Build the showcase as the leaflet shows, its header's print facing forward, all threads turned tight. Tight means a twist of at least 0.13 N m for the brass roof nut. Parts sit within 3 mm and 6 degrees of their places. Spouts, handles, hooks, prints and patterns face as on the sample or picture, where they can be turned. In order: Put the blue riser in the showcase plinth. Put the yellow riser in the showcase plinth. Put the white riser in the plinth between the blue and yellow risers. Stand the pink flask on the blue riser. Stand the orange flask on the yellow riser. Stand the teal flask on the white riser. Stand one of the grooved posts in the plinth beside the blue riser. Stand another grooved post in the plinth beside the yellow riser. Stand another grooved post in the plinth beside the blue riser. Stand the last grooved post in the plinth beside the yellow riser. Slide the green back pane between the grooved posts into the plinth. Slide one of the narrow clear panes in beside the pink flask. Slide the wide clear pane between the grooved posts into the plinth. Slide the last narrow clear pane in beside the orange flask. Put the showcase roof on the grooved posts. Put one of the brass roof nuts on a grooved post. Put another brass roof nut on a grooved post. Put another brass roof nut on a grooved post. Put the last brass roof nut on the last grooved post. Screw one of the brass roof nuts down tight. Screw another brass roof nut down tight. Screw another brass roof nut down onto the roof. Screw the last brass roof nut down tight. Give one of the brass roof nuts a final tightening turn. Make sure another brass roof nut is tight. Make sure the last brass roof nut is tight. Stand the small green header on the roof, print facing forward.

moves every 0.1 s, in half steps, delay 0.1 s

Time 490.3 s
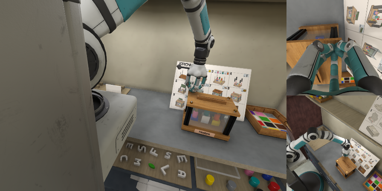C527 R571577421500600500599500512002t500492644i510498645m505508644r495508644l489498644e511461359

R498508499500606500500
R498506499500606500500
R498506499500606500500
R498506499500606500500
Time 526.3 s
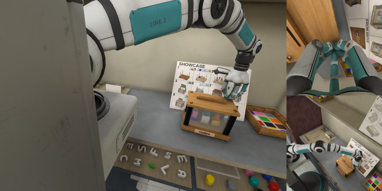C527 R616578406500600500600500492008t500488645i511496646m507509646r493510646l488496645e533487353

R497500498500604500500i489504493m491490492r506488492l510504494
R497500498500606500500
R497500498500606500500t500507496i490504494m492492493r505489493l509504495
R497500498501604498500
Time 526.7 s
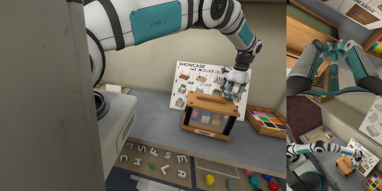C527 R616578406500600500565500424008t500488646i511496645m507509646r493510646l488496645e533487353

R497500498501604498500
R497500498500604500500
R497500498500604500500
R496500499500604500500
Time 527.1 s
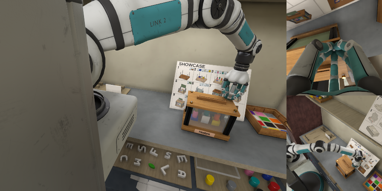C527 R616578406500600500492500400008t500488646i511496645m507509645r493510646l488496645e533487353

R496500499500604500500
R496500499500578500500
R496500499501536498500
Rm493492494r506489493l510505494
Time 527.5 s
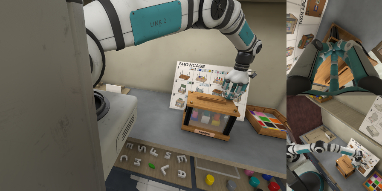C527 R616578406500600500429500429007t500488646i511496645m507509645r493510646l488496645e533487353

R497498498500500500500
hold
Rm494492495r506490494
R496498499500498500500t500504498i495502497m497496497r503495497l505502497
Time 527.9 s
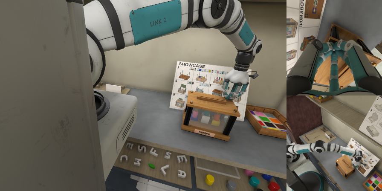C527 R616578406500600500427500432007t500488646i511496645m506509645r493510646l488496645e533487353

R497496500500494500500t500499500i501500500m500499500r499500500l499500500
R497494500500488500500m500501500
R497492498500480500500t500499500r499501500l499500500
R497492498501456498500t500499500i501500500m500501500l499500500
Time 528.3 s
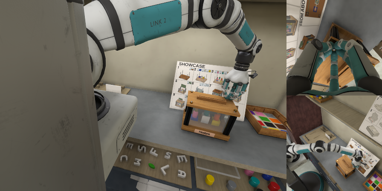C527 R616577406500600500431500428010t500487646i512496646m508510646r492511646l487496645e533487353

R498496499501422498500t500498500i502499500m501501500r499502500l498499500
R498496499500402500500t500496500i504499500m503504500r498504500l496499500
R497496498500396500500i504499501m503504501l496499501
R497496498500396500500t500497501i504499501r498503501
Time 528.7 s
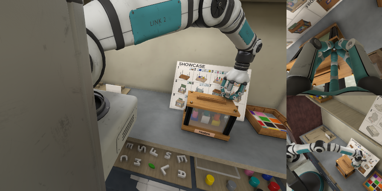C527 R616577406500600500483500401015t500484646i515495646m509512645r491513646l485495645e532486353

R497496498500396500500
R498498499500396500500
R498498499500396500500m501501500
R498498499500396500500
